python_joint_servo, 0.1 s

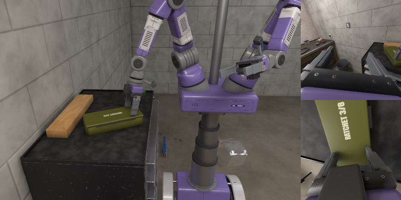R joints -24 22 -80 140 42 10 -26, 229 -430 67, 10 -20 -98, -90 -44 0, 84. L joints -23 13 -13 145 131 56 -12, 404 -37 306, 58 -81 -7, -78 -53 -33, 94. Torso joints 345. Camera 1139 -278 536, -91 -6 -42, -6 100 0
right.servo_j([-0.417, 0.386, -1.399, 2.439, 0.727, 0.174, -0.459])
right.gripper.move(0.084)
left.servo_j([-0.407, 0.232, -0.222, 2.532, 2.281, 0.982, -0.206])
left.gripper.move(0.094)
torso.move(0.345)

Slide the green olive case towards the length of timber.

right.servo_j([-0.358, 0.445, -1.322, 2.414, 0.822, 0.154, -0.369])
left.servo_j([-0.411, 0.235, -0.219, 2.524, 2.286, 0.975, -0.204])
